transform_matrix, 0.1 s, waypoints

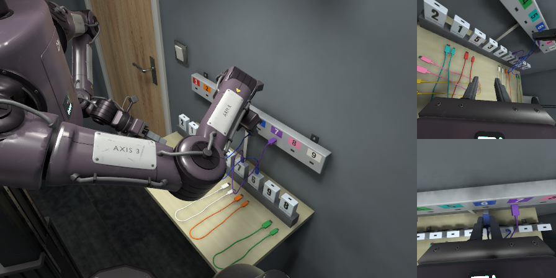R 607 110 217, 48 22 -85, 41 -91 0, 15. L 319 210 149, 76 -15 -63, 32 -76 57, 36. Base. Camera 283 -579 796, 20 75 -63, 97 -25 0
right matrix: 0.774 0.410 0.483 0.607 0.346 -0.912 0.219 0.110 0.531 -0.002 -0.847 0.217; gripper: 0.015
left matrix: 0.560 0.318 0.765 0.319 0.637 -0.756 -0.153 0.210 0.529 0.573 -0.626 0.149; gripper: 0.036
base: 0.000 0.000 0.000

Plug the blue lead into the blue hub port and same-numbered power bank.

right matrix: 0.769 0.410 0.490 0.610 0.346 -0.912 0.219 0.110 0.537 0.001 -0.844 0.217; gripper: 0.000
left matrix: 0.560 0.318 0.765 0.319 0.637 -0.755 -0.153 0.211 0.529 0.573 -0.626 0.149
